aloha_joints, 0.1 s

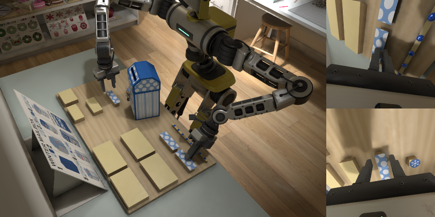R joints 111 30 -129 103 -76 60 153, 434 -143 68, 0 0 -100, -100 0 0, 42. L joints 99 106 -128 134 -143 42 -41, 348 383 45, 61 0 -79, -79 0 -61, 8. Torso joints 380. Base. Camera 854 924 1018, -41 -59 -70, -83 56 2
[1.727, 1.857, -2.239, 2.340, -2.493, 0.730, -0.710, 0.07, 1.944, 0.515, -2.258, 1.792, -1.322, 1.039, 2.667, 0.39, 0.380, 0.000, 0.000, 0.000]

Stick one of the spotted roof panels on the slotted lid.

[1.727, 1.851, -2.233, 2.336, -2.487, 0.731, -0.711, 0.00, 1.944, 0.514, -2.258, 1.790, -1.321, 1.040, 2.667, 0.39, 0.380, 0.000, 0.000, 0.000]
